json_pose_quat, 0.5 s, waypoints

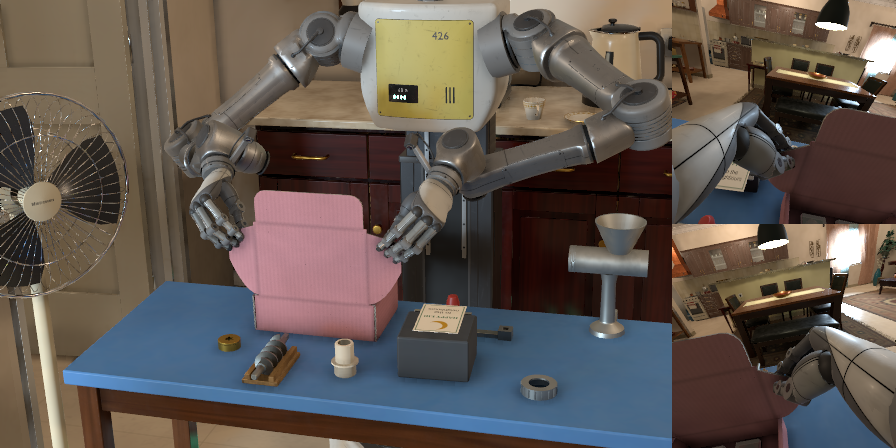R 695 -196 183, 30 65 -70, 94 -35 7, 0, tips 17 40 134, 24 55 135, 6 56 136, -12 58 131. L 684 81 183, 35 -62 -71, -90 -43 -7, 0, tips 17 -41 134, 25 -56 135, 7 -57 135, -12 -57 133. Base. Camera 2389 619 854, -89 -33 -33, -33 94 -4
{"right": {"position": [0.695, -0.196, 0.183], "rotation": [0.192, -0.748, -0.538, -0.337], "gripper": 0.000, "thumb": [0.017, 0.040, 0.134], "index": [0.024, 0.055, 0.135], "middle": [0.006, 0.056, 0.136], "ring": [-0.012, 0.058, 0.131]}, "left": {"position": [0.684, 0.081, 0.183], "rotation": [0.177, 0.773, -0.505, 0.341], "gripper": 0.000, "thumb": [0.017, -0.041, 0.134], "index": [0.025, -0.056, 0.135], "middle": [0.007, -0.057, 0.135], "ring": [-0.012, -0.057, 0.133]}, "base": [0.000, 0.000, 0.000]}

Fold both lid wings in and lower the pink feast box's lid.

{"right": {"position": [0.681, -0.187, 0.184], "rotation": [0.211, -0.839, -0.378, -0.330], "thumb": [0.017, 0.051, 0.131], "index": [0.024, 0.052, 0.134], "middle": [0.007, 0.051, 0.134], "ring": [-0.011, 0.056, 0.130]}, "left": {"position": [0.670, 0.070, 0.184], "rotation": [0.195, 0.856, -0.343, 0.335], "thumb": [0.018, -0.053, 0.130], "index": [0.024, -0.052, 0.134], "middle": [0.007, -0.054, 0.133], "ring": [-0.012, -0.052, 0.130]}}
